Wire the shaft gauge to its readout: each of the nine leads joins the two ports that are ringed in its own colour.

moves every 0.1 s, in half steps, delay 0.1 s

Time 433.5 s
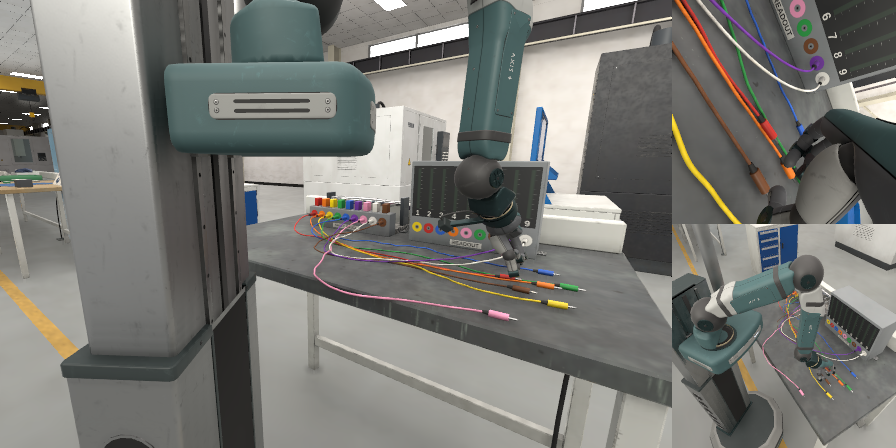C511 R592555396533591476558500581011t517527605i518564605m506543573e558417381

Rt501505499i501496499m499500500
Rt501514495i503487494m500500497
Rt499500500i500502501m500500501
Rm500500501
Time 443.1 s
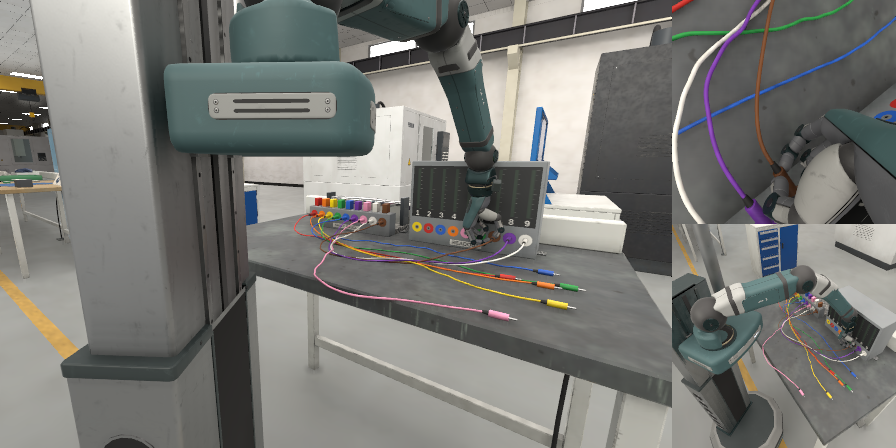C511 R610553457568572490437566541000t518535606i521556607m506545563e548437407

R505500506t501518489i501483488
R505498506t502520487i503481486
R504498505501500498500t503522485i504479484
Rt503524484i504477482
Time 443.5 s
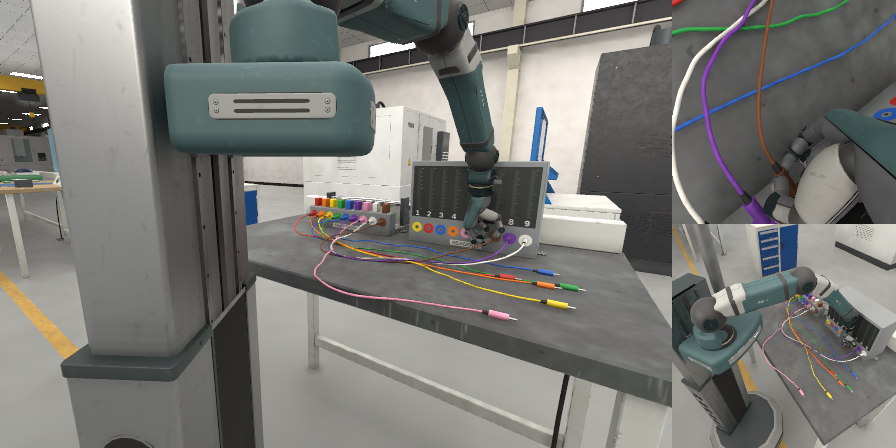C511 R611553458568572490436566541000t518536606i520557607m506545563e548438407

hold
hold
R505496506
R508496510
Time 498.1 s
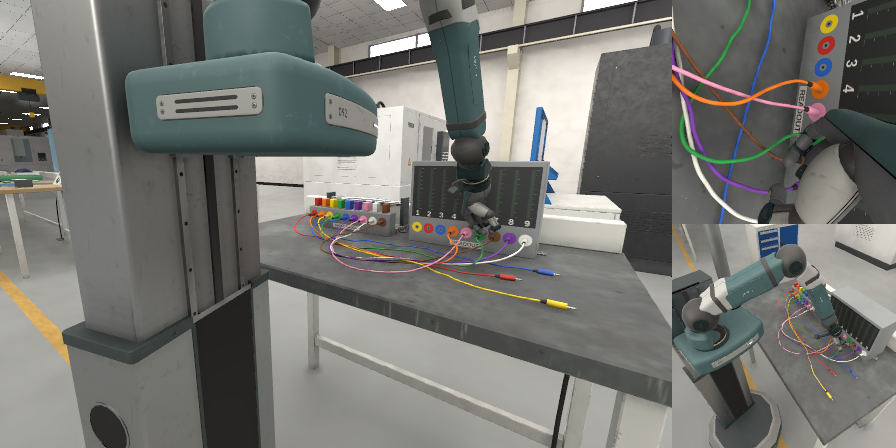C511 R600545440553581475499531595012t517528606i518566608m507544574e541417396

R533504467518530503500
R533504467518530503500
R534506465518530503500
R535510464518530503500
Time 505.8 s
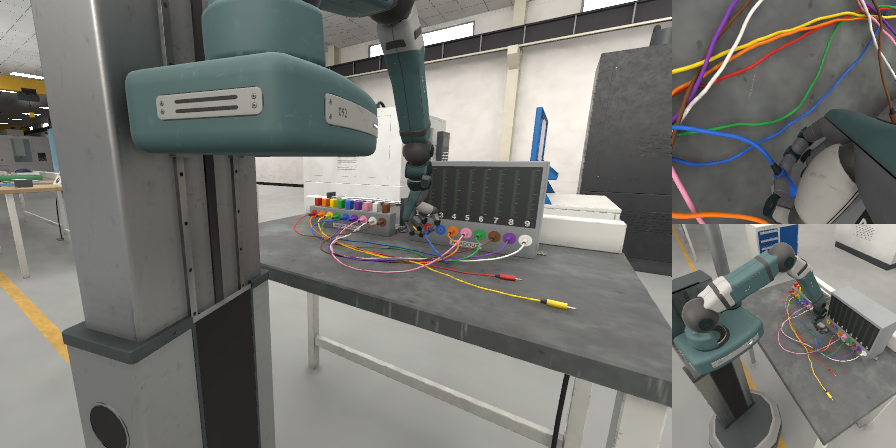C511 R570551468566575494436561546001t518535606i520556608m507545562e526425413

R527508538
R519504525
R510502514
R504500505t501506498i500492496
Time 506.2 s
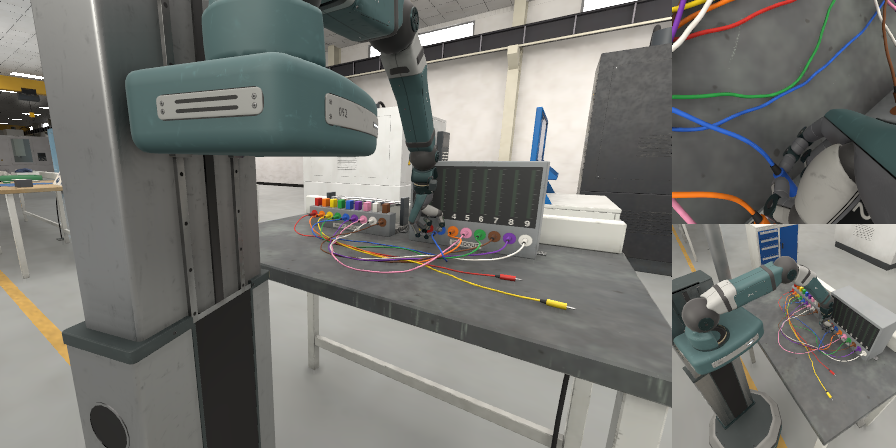C511 R576553477567574495435562544001t517535606i520556608m507545562e527436415

Rt501504499i500495497
hold
hold
R503500502495504504500
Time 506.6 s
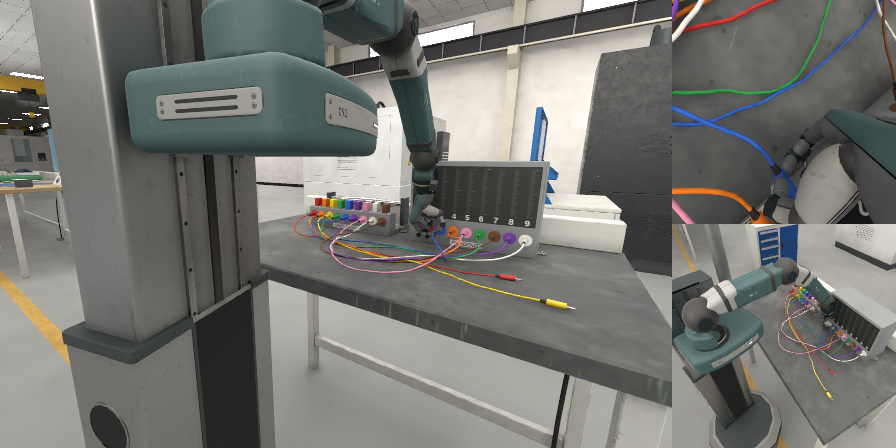C511 R577554477567574495435562544001t517535607i519556608m507545562e527437415

R504500505493508507500
R504500505
R502500504
R503500502
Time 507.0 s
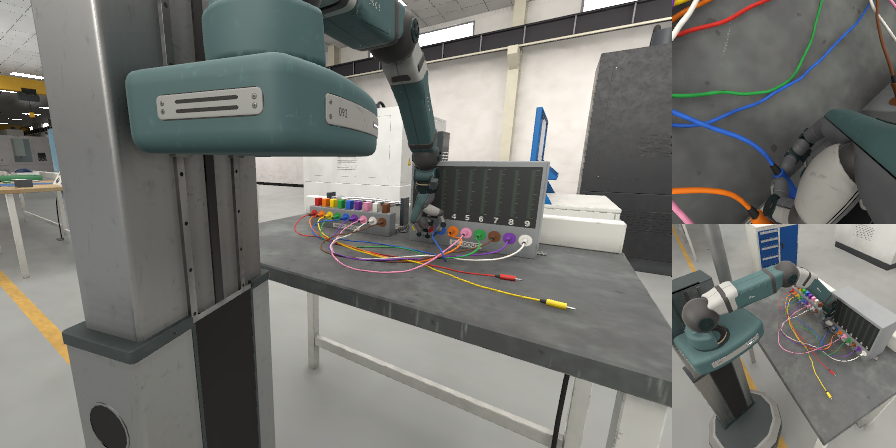C511 R578554478564576490435561544001t518534607i519556608m507545562e528440415

R504498505
R504500505
R502500504
hold
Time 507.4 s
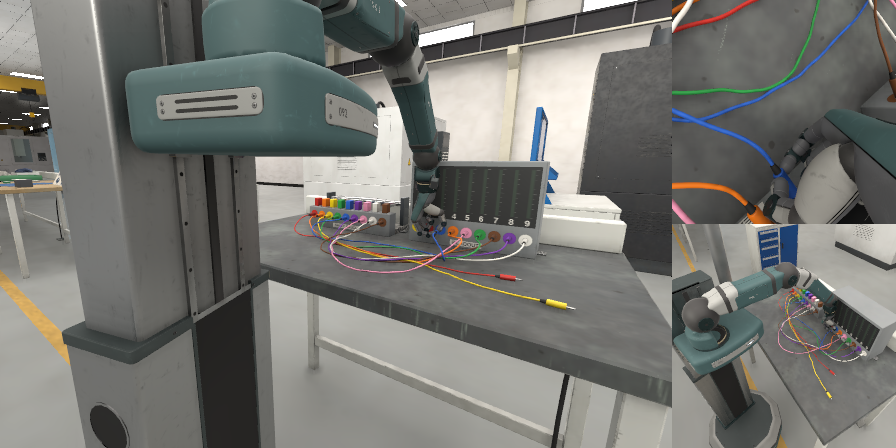C511 R578554479564576490435561544001t518534607i519556608m507545562e528441415

hold
hold
hold
hold
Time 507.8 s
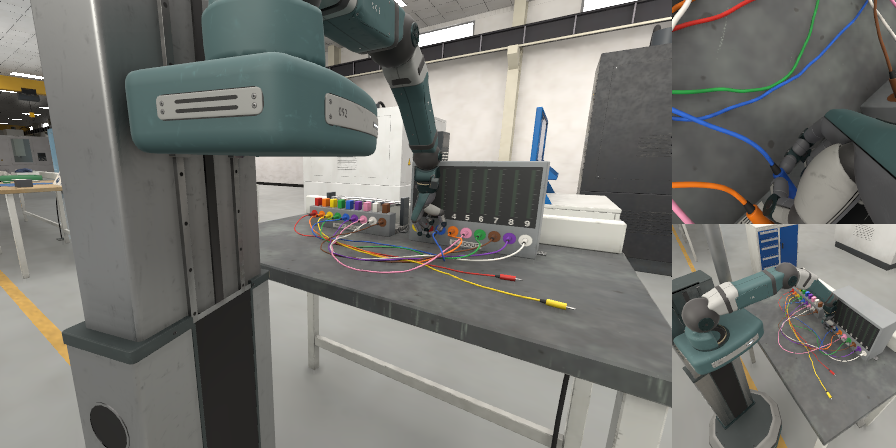C511 R578554479564576490435561544001t518534607i519556608m507545562e528441415

R502500501t501507496i501492495m500500501
Rt502512494i502489493
Ri503488493
Rt502515493i503486491
R502498501t502517491i504484489
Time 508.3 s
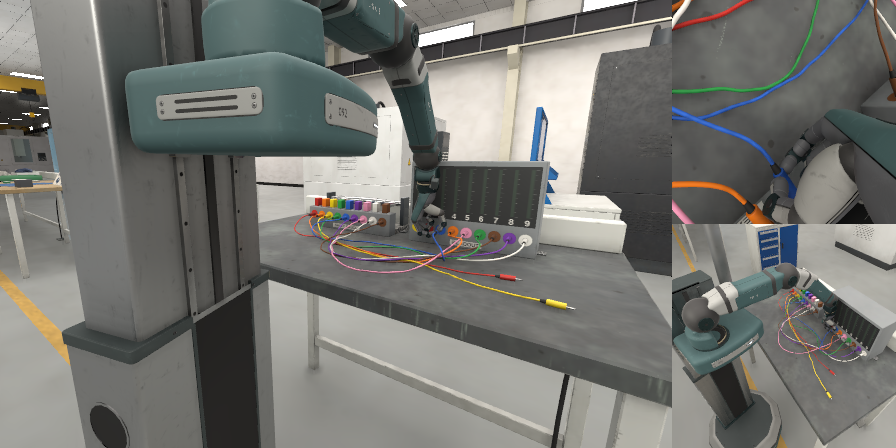C511 R579554479564576490435561544001t518535606i518556608m507545563e528442415

R503498502t502520488i504482486
R504498505t503522486i505480484m500500499
R505498506t503524484i505478482
R505498506t503525483i505477481
R505498506
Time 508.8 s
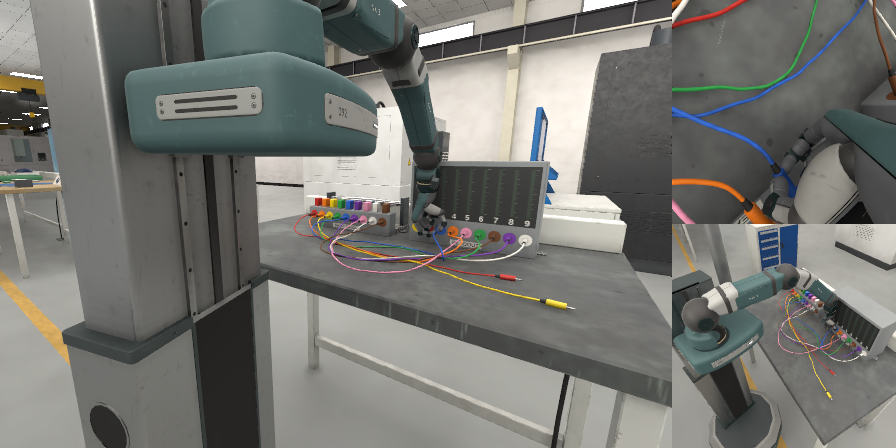C511 R579554480564576490435561544001t518535607i519557608m507545563e528443415

R505498506
R505498506500500500500
hold
hold
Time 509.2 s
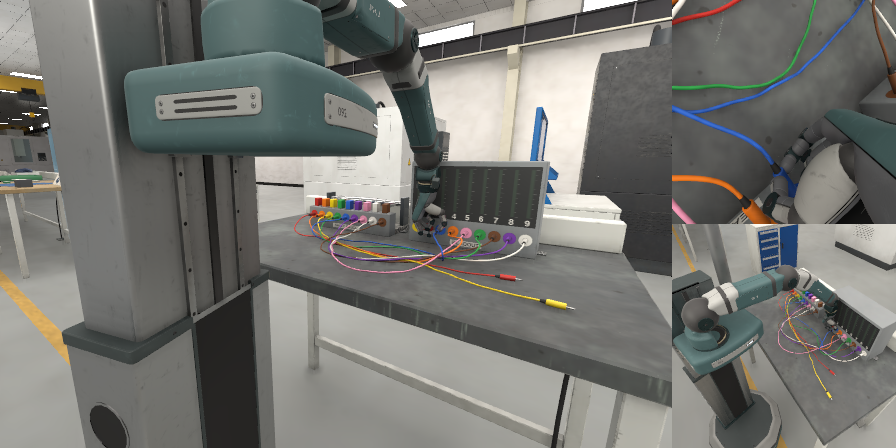C511 R579554480564576490434561544000t519535607i519557608m507545562e528444416

R505498506
R509498508
R511496512
R511496515
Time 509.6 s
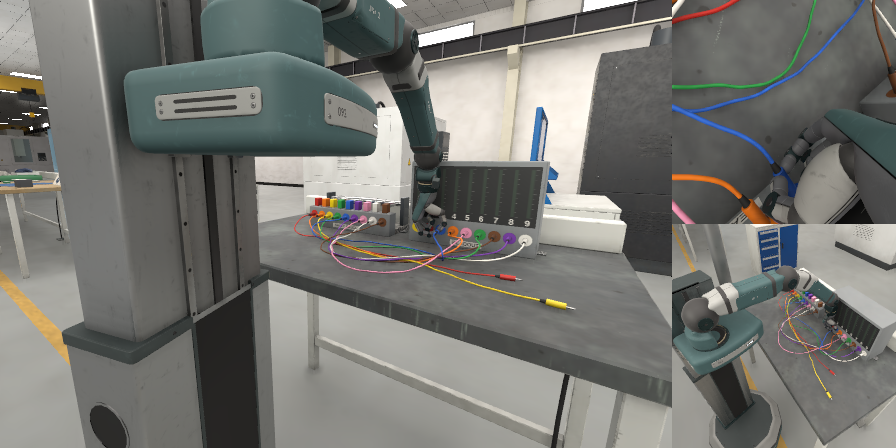C511 R580554481564576490434561544000t519536606i519557608m507545562e528445416

R510496514
R510494514
R513492516
R513488516
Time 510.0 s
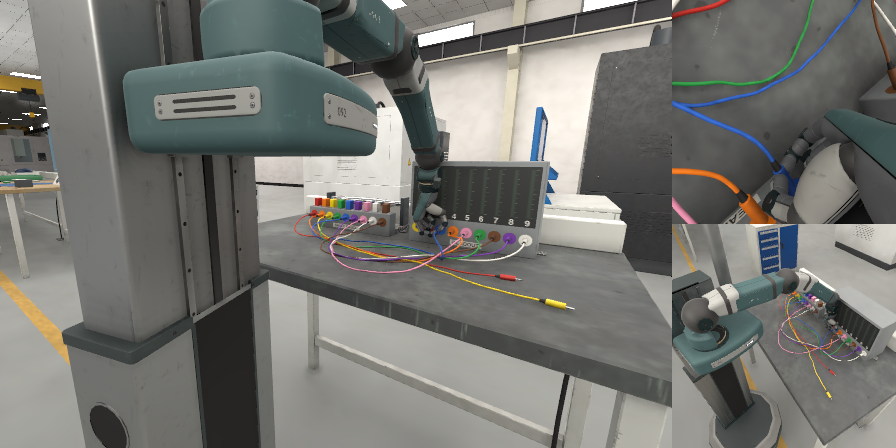C511 R581554482564576489434561544000t520537606i519557608m507545562e528447416

R514492515
R515494513
R512496514
R510498517
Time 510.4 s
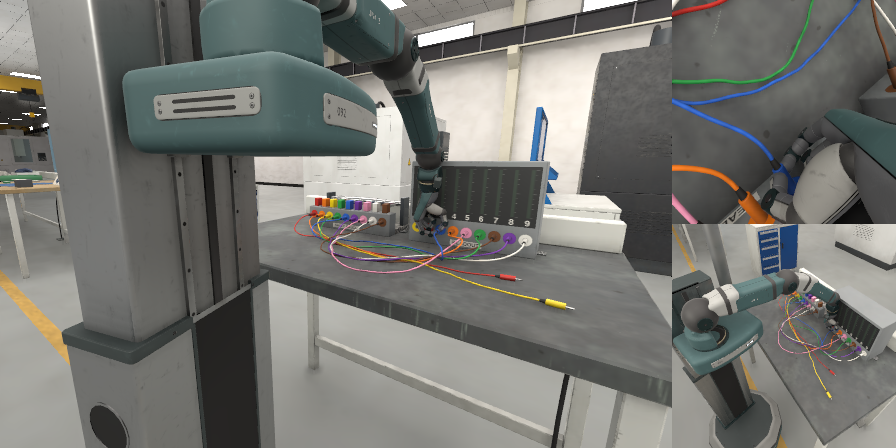C511 R581554482564576489434561543000t521537605i519557608m507545562e528448416

R509496518
R507496517t500518488i503481487
R503496509t500507497i501493497
R499498504t500499500i500501500
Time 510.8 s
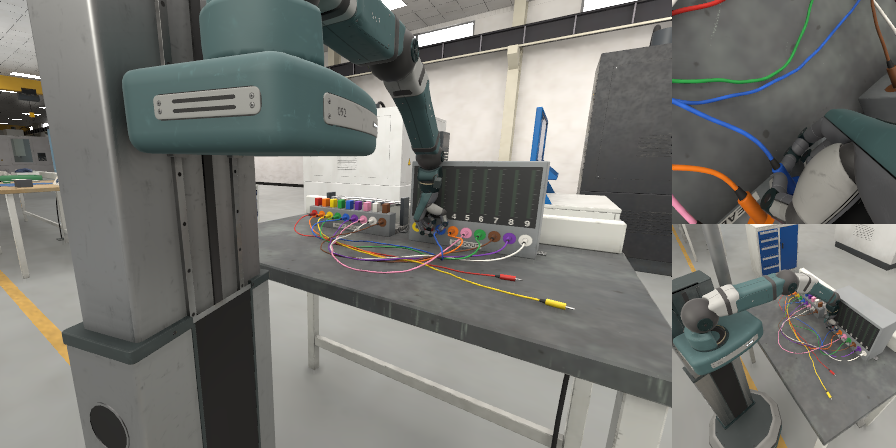C511 R581554482564576490434561544000t522537605i519557608m507545562e528448416

R499500502t500497500i500503500
R500500497t499495500i499505500
R498502496t497492500i499509499m500499505
Rt496492501i499507500m500499506
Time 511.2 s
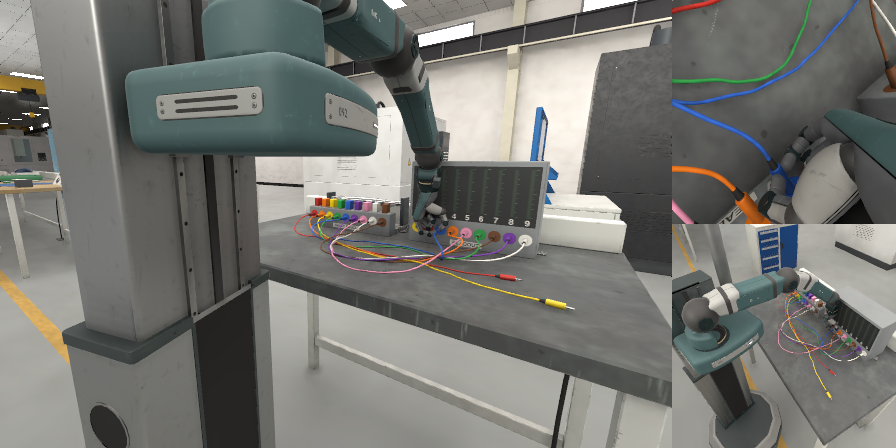C511 R581553482564576490434561544004t522533606i519560608m507545562e528446416

Rt497497501i499504500m499501507
Rm499500506
Rt499502500m500500505
Rm500499504
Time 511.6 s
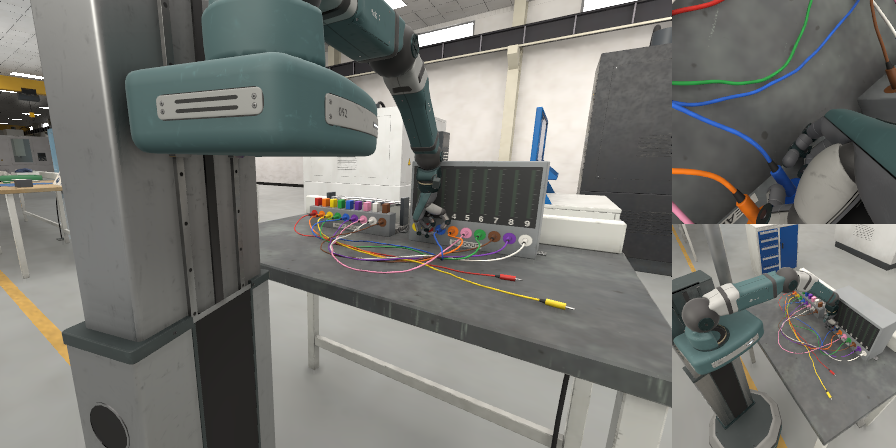C511 R580554482564576490434561544013t518527607i518566608m506545570e528446416

hold
hold
R500498497
hold
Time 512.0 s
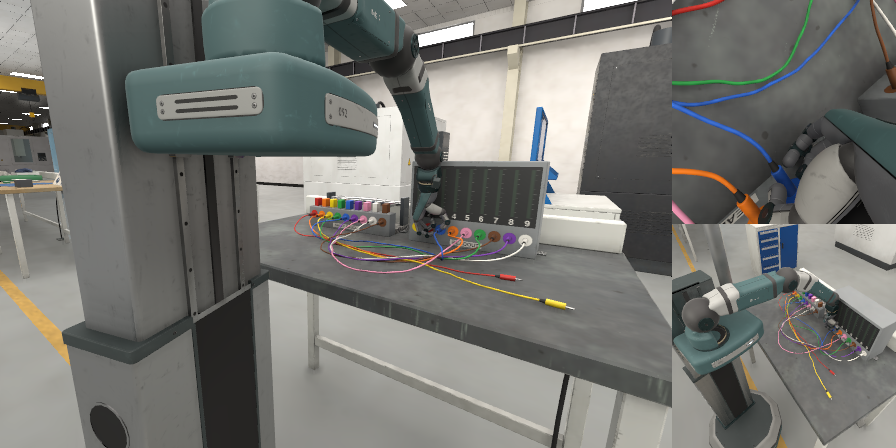C511 R580554482564576490434561544012t517528606i518566608m506544574e528446416

hold
hold
R487486498500498500500
R470470494500496500500
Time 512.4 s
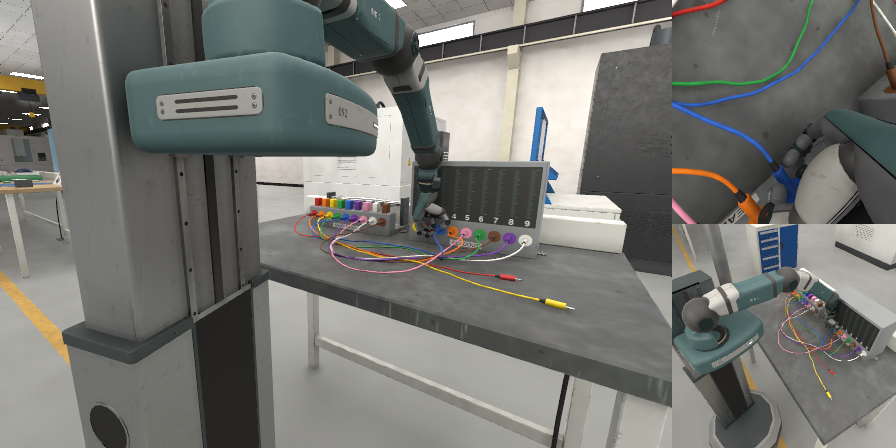C511 R580553482564576490434561544012t517528606i518566608m506544574e528445416

R459460481500496500500
R456458465
R466464447504508501500
R480474435510520500500
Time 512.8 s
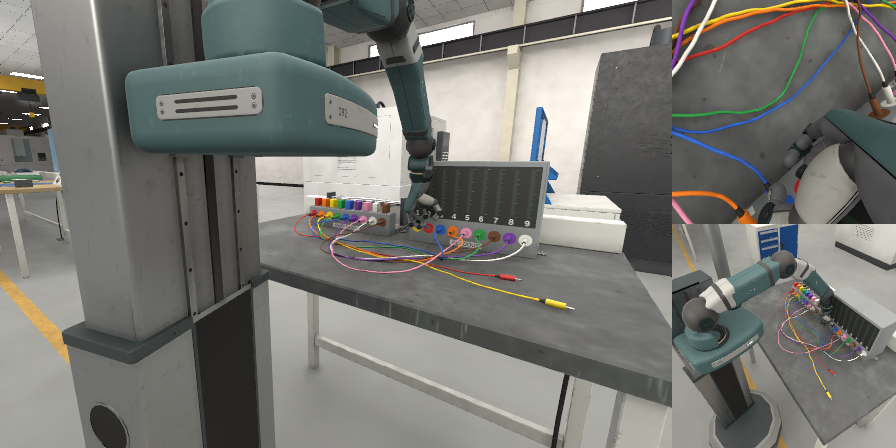C511 R572545476565576492434561544012t517528606i518566608m506544574e525431415

R499488436513528499500
R511498442514532500500
R518504449516532499500
R522506452516532499500
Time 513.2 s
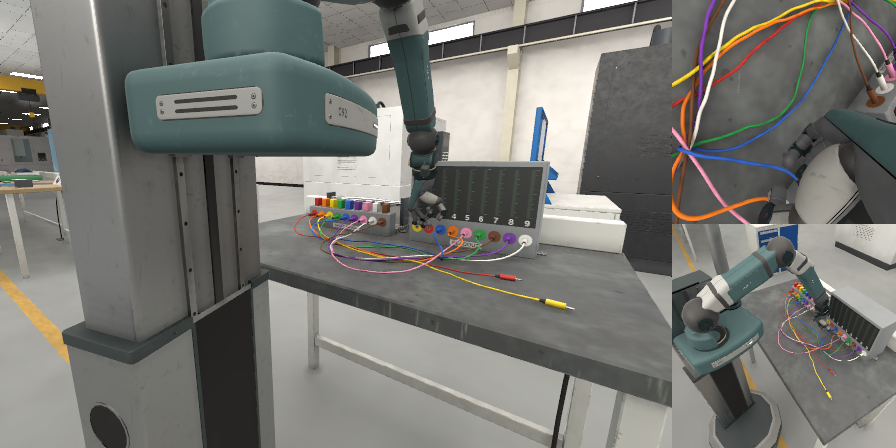C511 R572543463563576486446556563012t517528606i518566608m506544574e526417409

R523504450516534499500
R521504449517534500500
R522506452517532500500
R522506452517532500500
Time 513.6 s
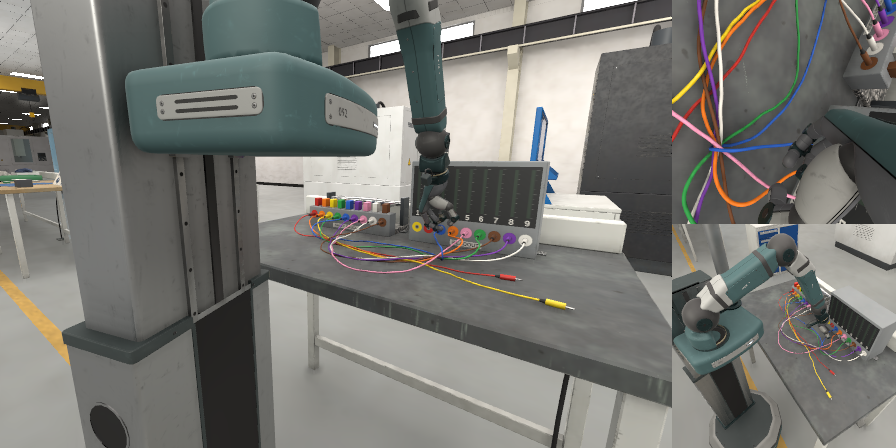C511 R576544452559578480465547581012t517528606i518566608m506544574e529413404

R522506452517532500500
R521506449518532498500
R521506449518532498500
R523504450518532498500
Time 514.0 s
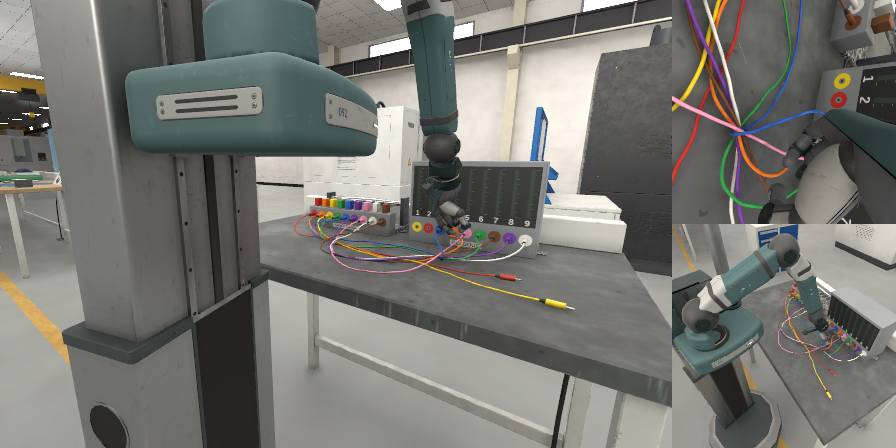C511 R581546441554581477487535593012t517528606i518566608m506544574e533412400

R522504452520532499500
R520506450520532499500
R521508449518530498500
R524510448518530498500
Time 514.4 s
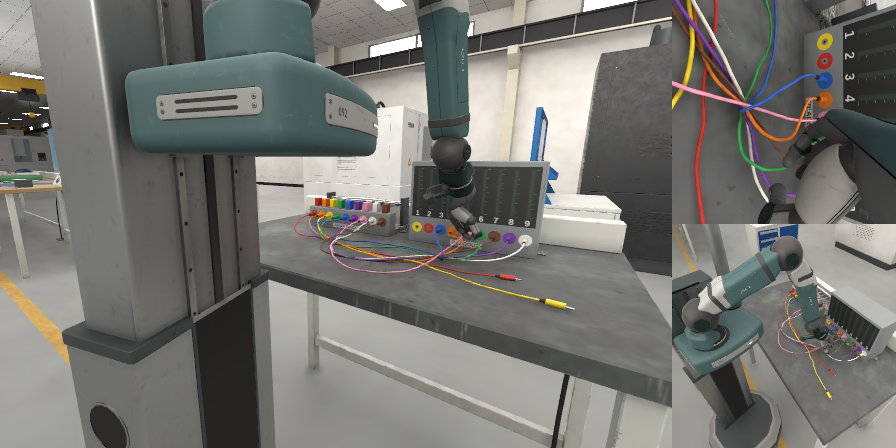C511 R585547431548585477510520597012t517528606i518566608m506544574e538411395

R523516446518530498500
R522520444517528500500
R523522446516526499500
R521524449513524499500
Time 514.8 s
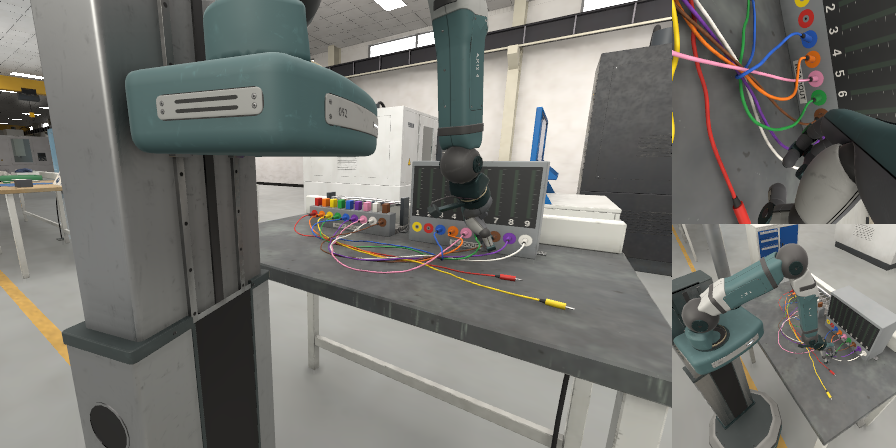C511 R590550419544587479532507595012t517528606i518566608m506544574e544414390

R517522458510518500500
R512516472506512499500
R506508485
R502502494501502498500
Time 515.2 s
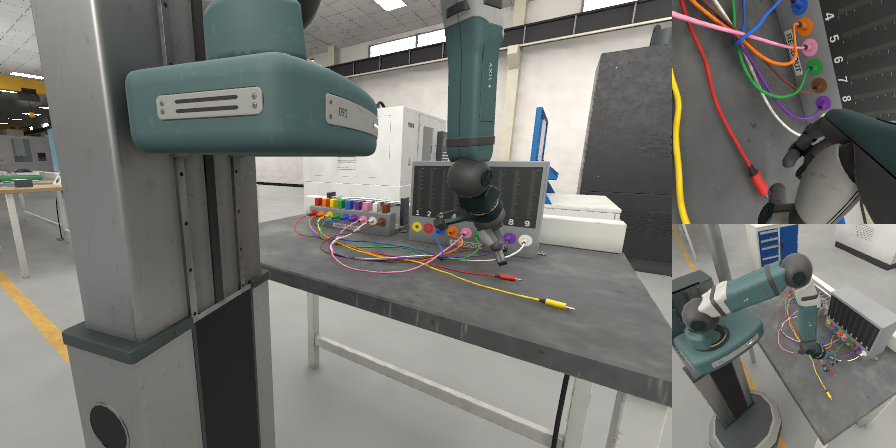C511 R593555412542589480543500590012t517528606i518566608m506544574e549419387

hold
hold
R507514500
R510530502
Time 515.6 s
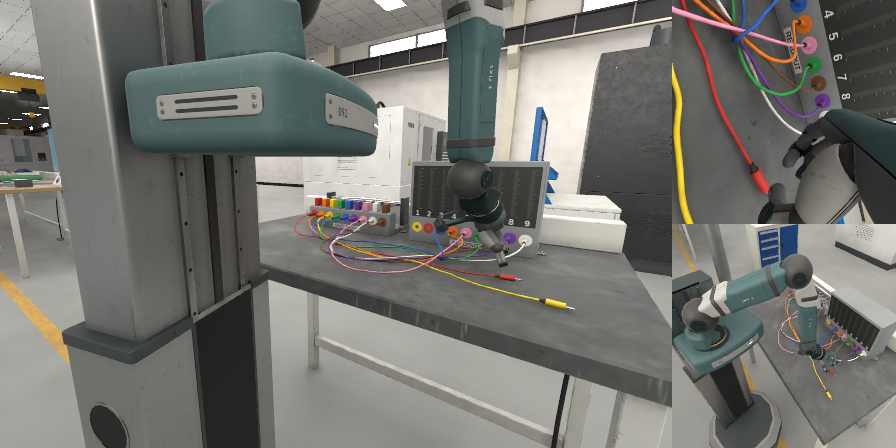C511 R593555412542588480544500590012t517528606i518566608m506544574e549420386

R510538502
R508536503
R503528502
R500518500t500504500i500495500
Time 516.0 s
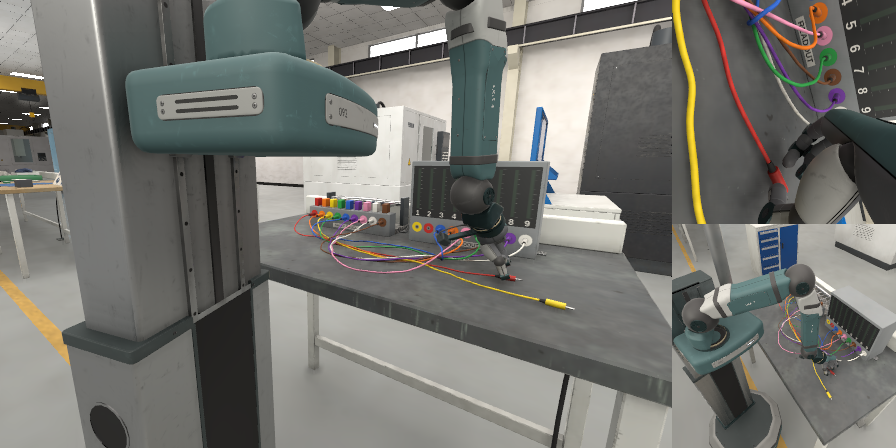C511 R595563412542588480544500590012t517528606i518566608m506544574e552427387

R498510499
R498506499t500504500i500495500
Ri500495500
R498506499499500502500t500502500
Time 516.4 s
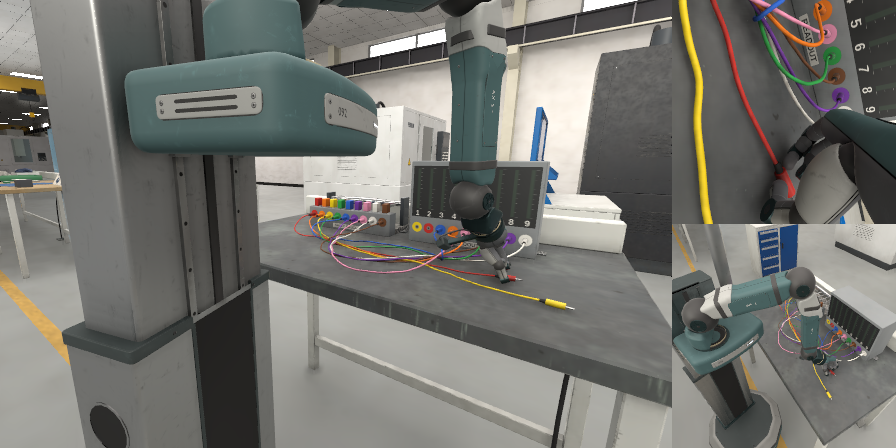C511 R596564412542588480544499590006t517532606i518562607m506544574e552429388

Ri500495500
Rt500502500i500496501
Rt501503500i501496501
Rt501501499i500499500
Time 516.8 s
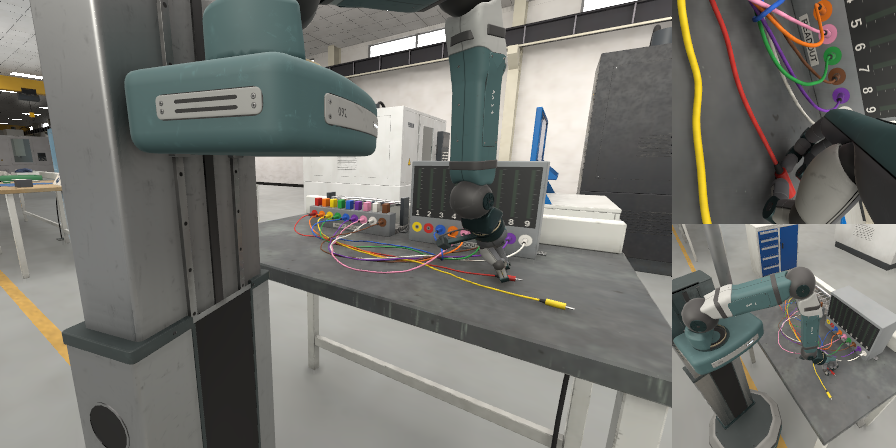C511 R596564413542588480544500590002t517534606i518558607m506544574e552429388

Rt501504497i501496497m500500498
R498506496t501508495i501493495m500500497
Rm500500497
R498502496t501509496i501491497m500500497
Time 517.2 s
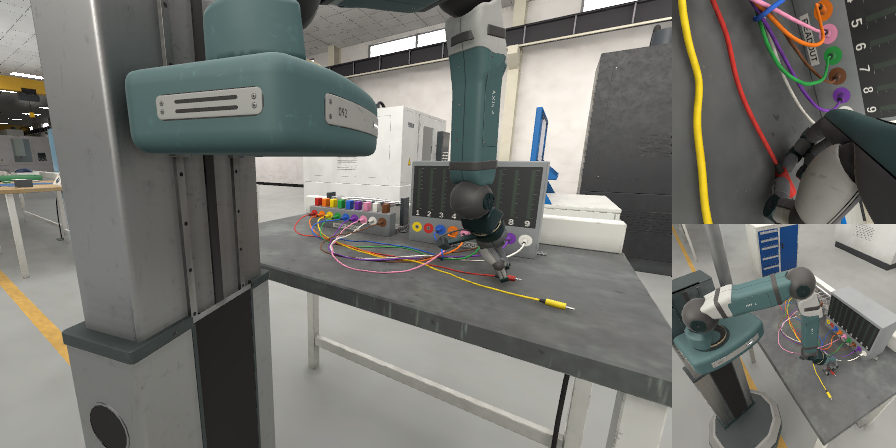C511 R596565412542588480544500590001t517535605i519558606m506544572e552429388

R500490497m500500497
R500480497m500500497
R501474498t501508496i501492496m500500497
R498478499t501505498i501495498m500500497
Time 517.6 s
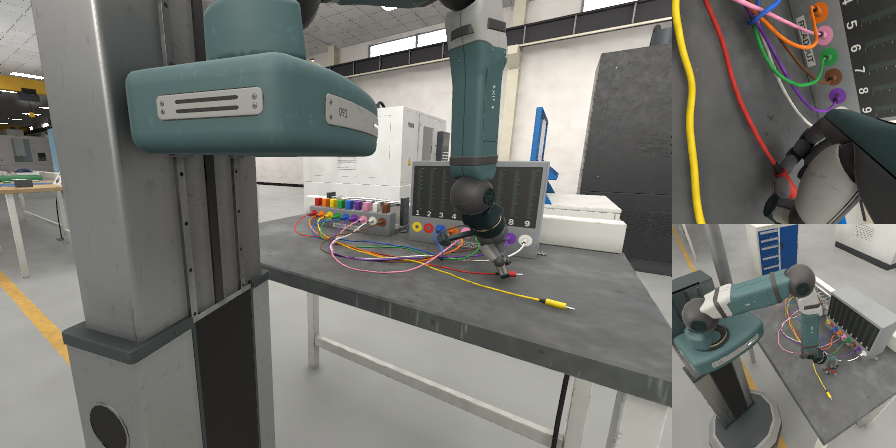C511 R595562412542589479544500590000t517535606i518557608m506544568e552427387

R500486500t501504498i501496498m500500497
Rm500500497
hold
Rm500501498
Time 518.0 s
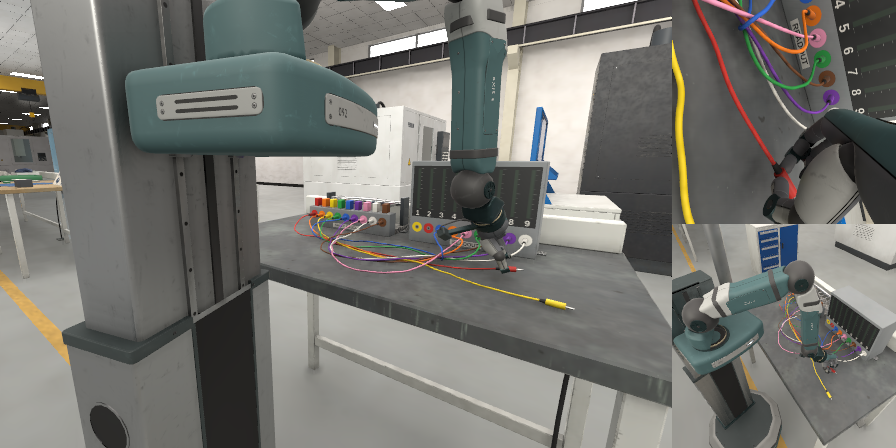C511 R595560412542588479544500590001t518534606i519557608m506544564e551424387

R500496500
R499478502
R495458507497496500500
R484452520490486500500
R472460534484476501500
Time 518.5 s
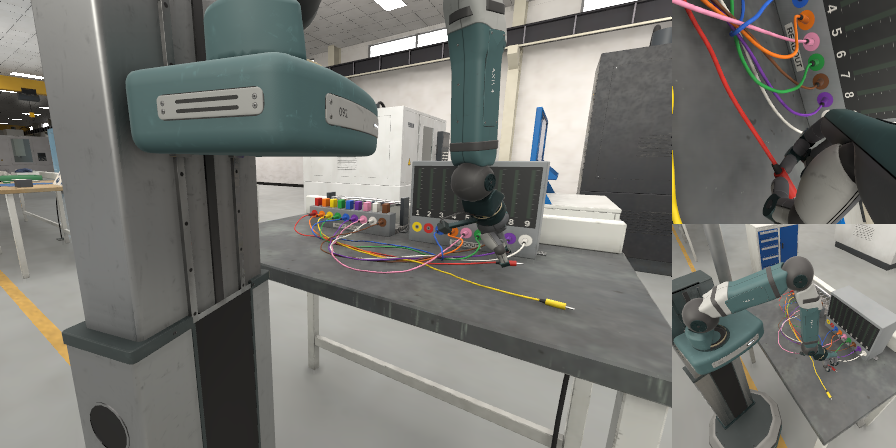C511 R595555413542588479543501590001t518534606i519557608m506545563e549420386

R467470543480470501500
R466478545480468501500
R465484546480468501500
R464490548482468502500
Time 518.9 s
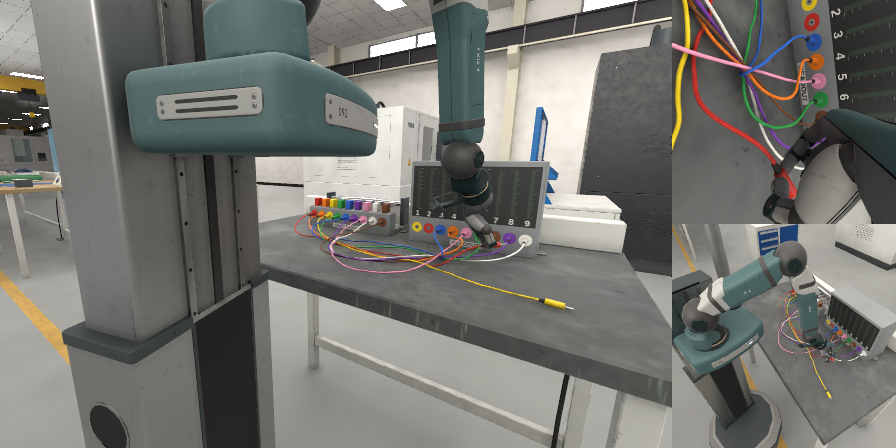C511 R589548421547585477523514596001t518534606i519557608m506545563e542412390

R464494548482468502500
R462496547483468500500
R461496549483468500500
R461498549483468500500
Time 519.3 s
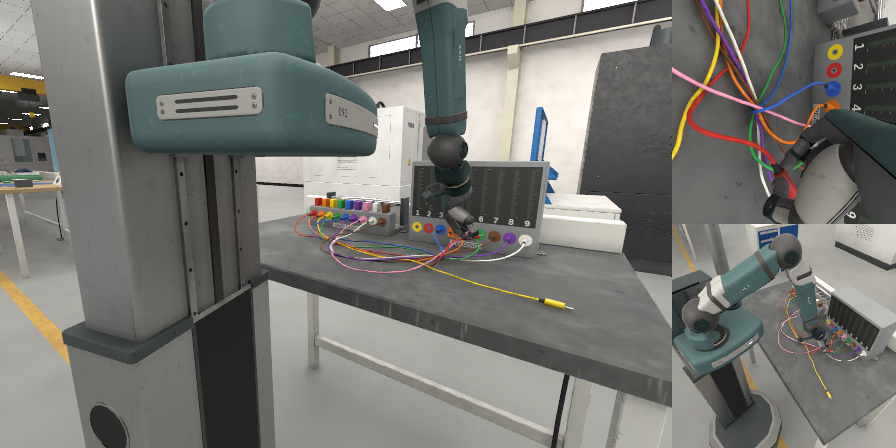C511 R581546431552582477499528596001t518534606i519557608m506545563e536410395

R461498549484468499500
R461500549484468499500
R461500549483468500500
R460500547483466500500
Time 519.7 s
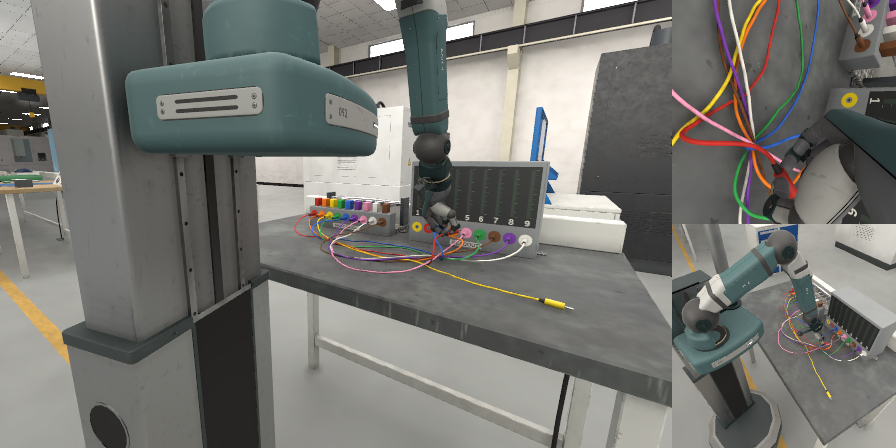C511 R573545442558579481475540588001t518534606i519557608m506545563e530410401

R461498549486466500500t500505498i501495497
R461498549486468500500t500507497i501494496
R462500547486468500500t501505498
R465502551486466500500t501506497
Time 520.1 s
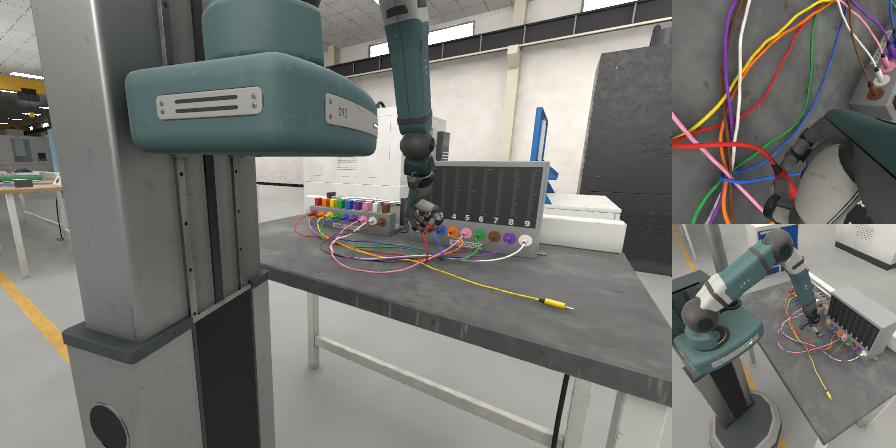C511 R565545452563577487454550574001t517535606i519557608m506545563e525411406

R473506557486466500500t501507497i501493496
R485514563486468500500t501509496i502492495
R510524570488474499500i502491495
R530532572490482500500
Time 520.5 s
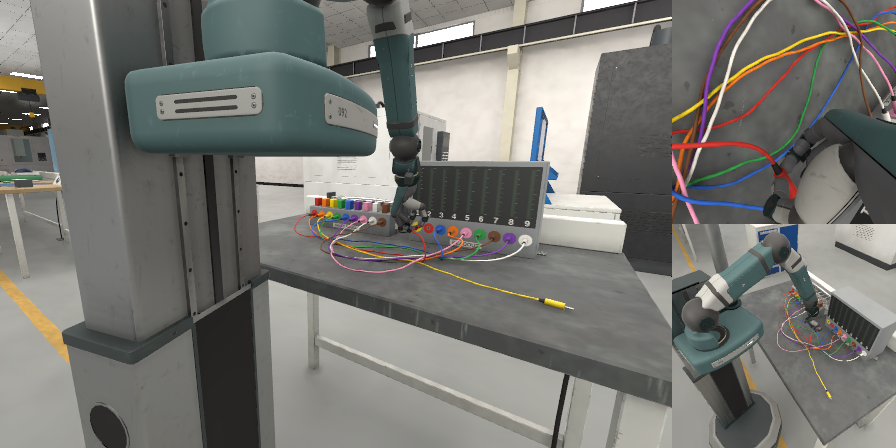C511 R560547465566575494438558553001t517535606i519557607m506545563e521417412

R537528562494490501500t501510496i501490494
R535520551497494500500
R527510538
R521504526
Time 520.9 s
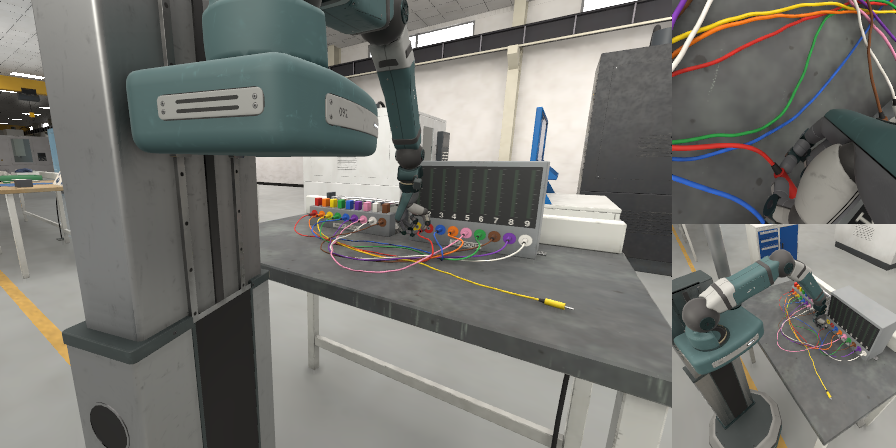C511 R567553479566575496434561544001t517535606i518557607m506545563e523432417

R511500515
Rt501508496i502492495
Rt500505498i501494497
Rt500504498i501495497
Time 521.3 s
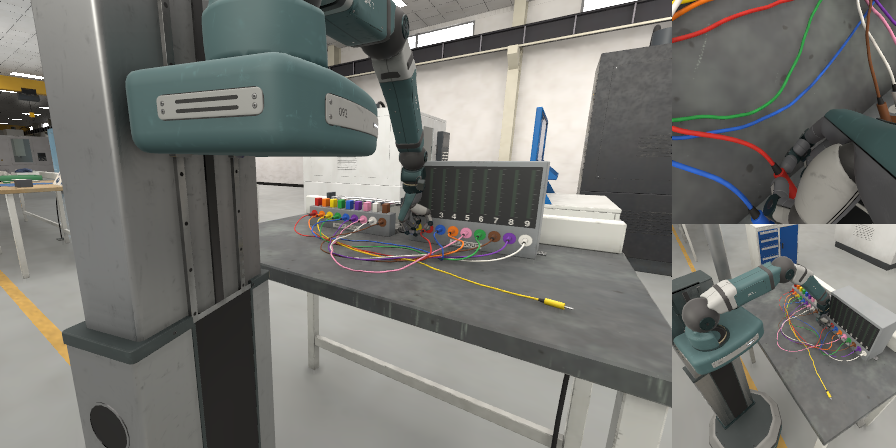C511 R569553483566575496434561543001t517535606i519557608m506545563e523437417

R500500500500500500500
R503502502498504503500
R504502505495506504500
R504500505496504502500
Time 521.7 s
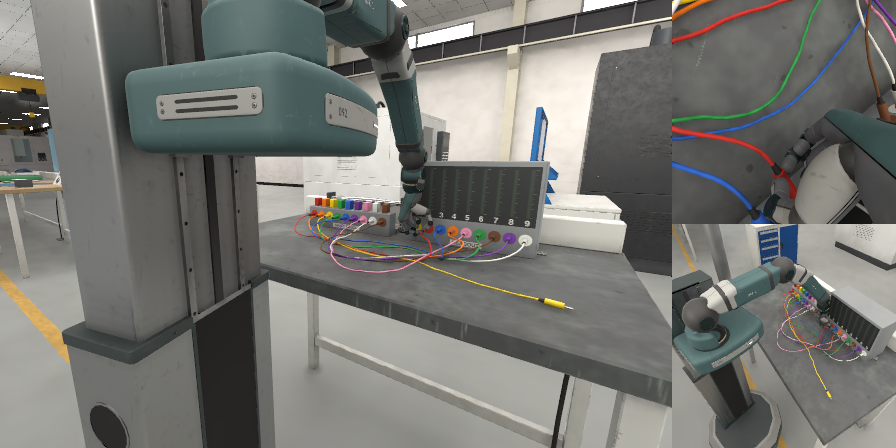C511 R570554483566575495434561544001t517534606i519557608m506545563e523438417

R504498505499502502500
R502500504
R502500504
R502500504
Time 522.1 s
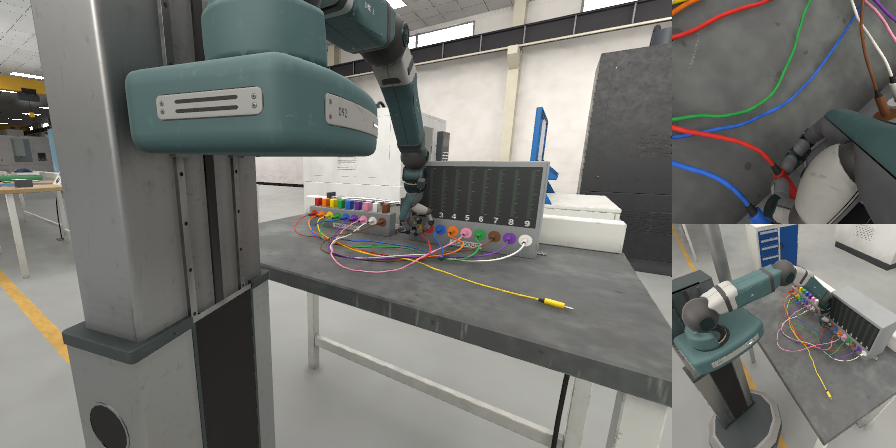C511 R570554484564576492434560544001t517534606i519557608m506545563e524441418

R503500502
hold
R502498501
hold
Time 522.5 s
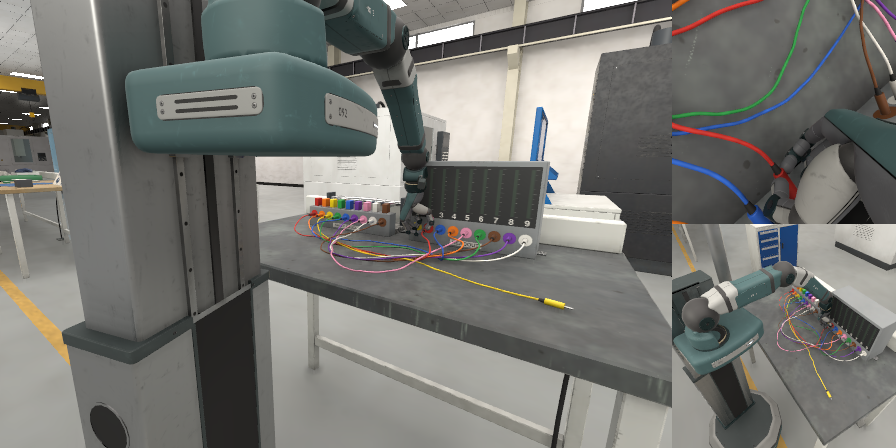C511 R571554484564576492434560544001t517534606i519556607m506545563e524442418

hold
Rt501506498i501494497
Rt501510496i502491494m500500501
Rt502512494i503488493
hold
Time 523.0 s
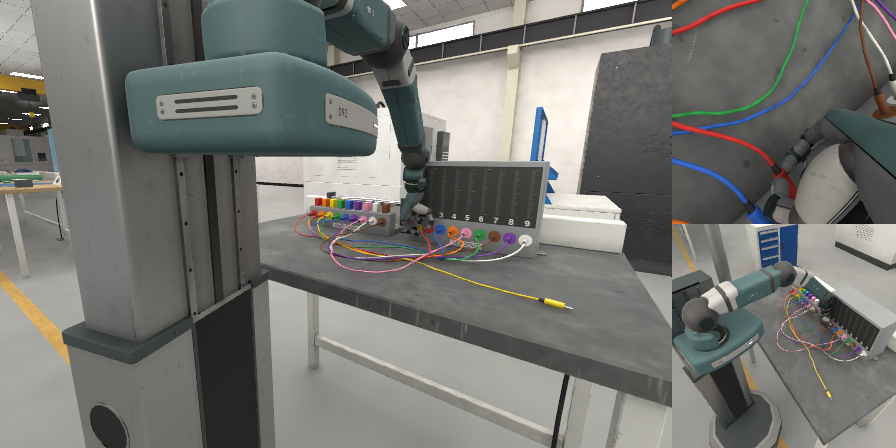C511 R571554485564576492434560544001t517535606i519557607m506545563e524442418

Rm500500499
R500500503
R502498504
R502498504t502514493i503487491
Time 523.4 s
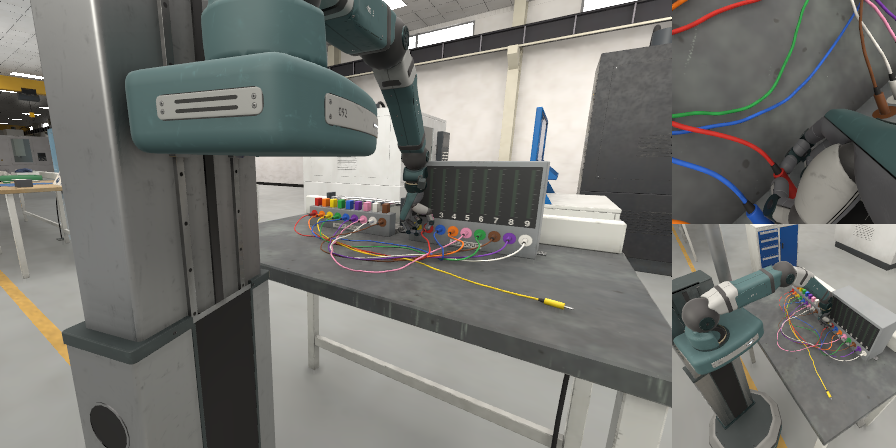C511 R571554485564576492434560544001t518535606i519556608m506545563e524442418

R504498505t502516491i504485489
R505498506t502519490i504483488
R505498506t502521488i505481486
R505498503t502523485i505479483
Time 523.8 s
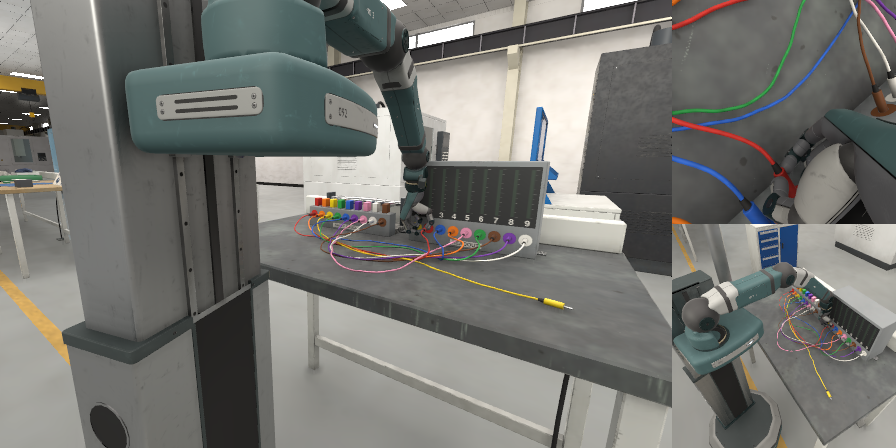C511 R571554486564576492434560544000t518535606i519556608m506545563e524443418

R505498503t503525483i506477481
hold
hold
hold
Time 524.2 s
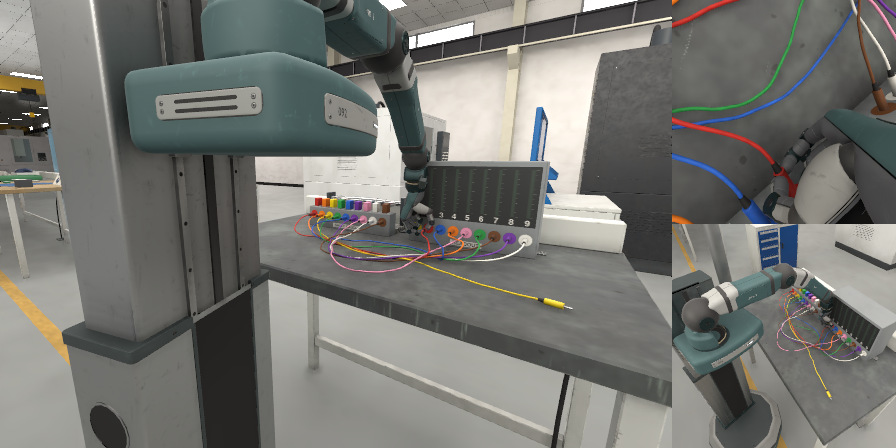C511 R572554486564576492434560544000t518536607i519557608m506545563e524444418

R505498506
R508498510
R509496511
R511496512
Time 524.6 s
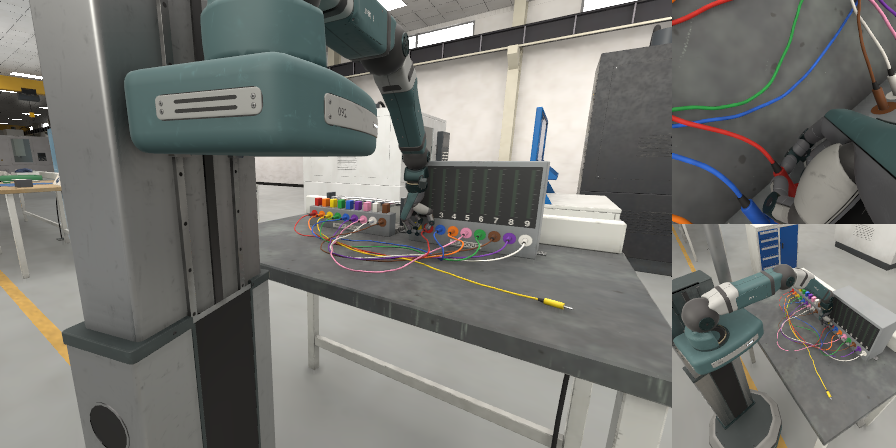C511 R572554487564576492433561544000t519536607i519557608m506545563e524445418

R511496512
R512494514
R514492515
R512490514t502524482i506477482
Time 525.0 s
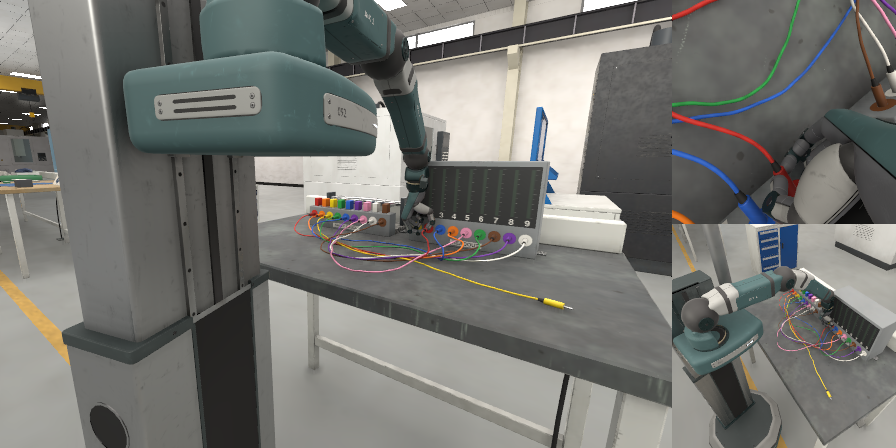C511 R573554487564576492433561543000t520536606i519557608m506545563e524447418

R514492512
R514494512
R511496512
R509498516
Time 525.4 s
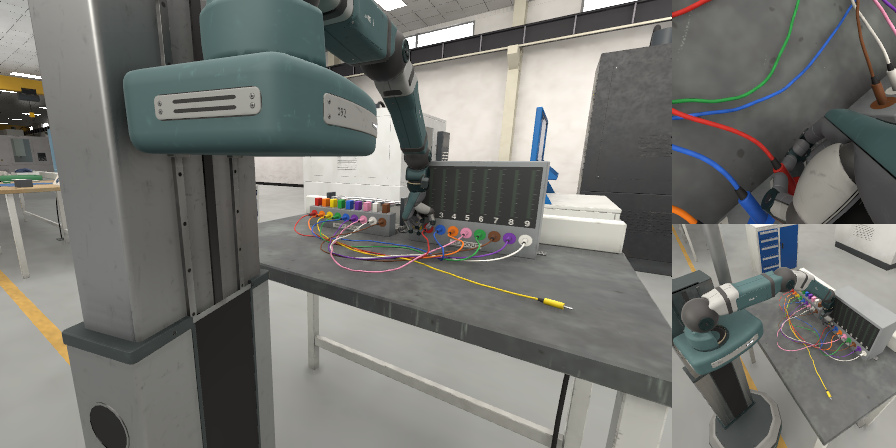C511 R573554487564576492433561543000t521537605i518557608m506545563e524448418

R507496517
R506494516t500518489i504481488
R503496509t499506497i501493497
R499498502t500499500i500501500
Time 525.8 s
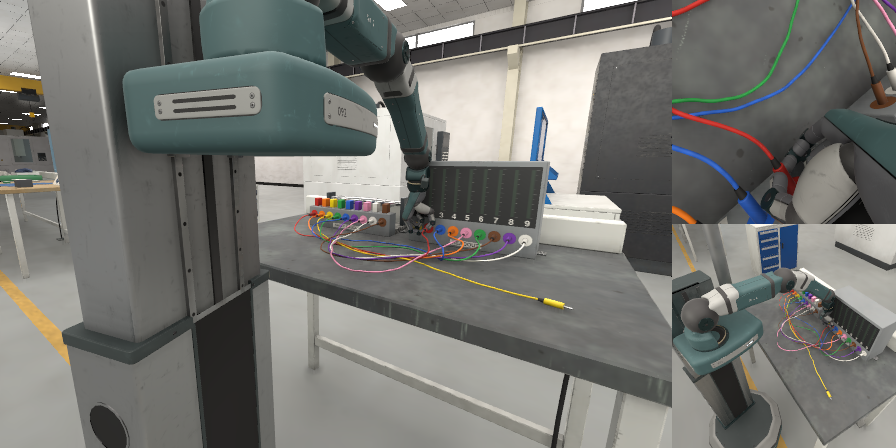C511 R573554488564576492433561543000t521537605i519557608m506545563e524448418

R498500499t500497501i500503500
R498500499t500495501i500505500
R498500496t498492501i499509499m500499505
Rt496491501i499506499m500498507
